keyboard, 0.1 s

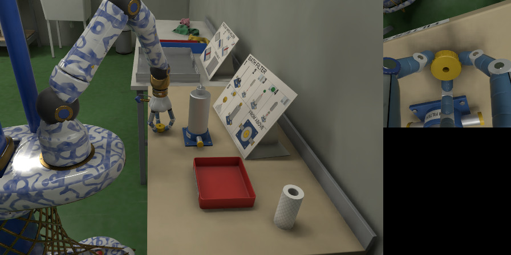R -90 669 1050, 0 100 1, 63 -1 77, 36, tips 0 -28 146, 21 13 146, -22 13 146. Base. Camera 691, 3 54 84, 100 -6 0

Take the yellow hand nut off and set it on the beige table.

> z3
